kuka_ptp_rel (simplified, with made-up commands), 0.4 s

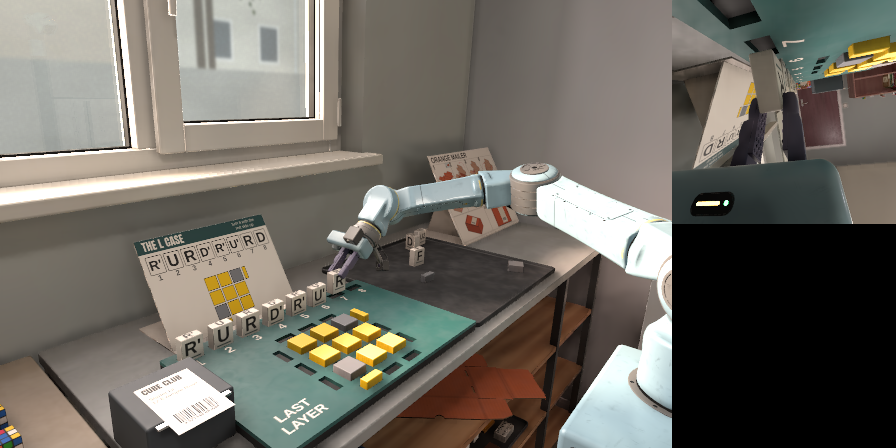R joints 37 79 75 77 -45 64 -91, 681 100 76, 0 77 -64, -100 0 0, 18. Torso joints 428. Camera 40 817 445, 65 -71 -26, -73 -68 1

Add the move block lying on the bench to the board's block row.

PTP_REL {A1 -0.56, A2 0.42, A3 -0.53, A4 -0.75, A5 -0.25, A6 0.71, A7 -0.81}
GRIP(0.0)
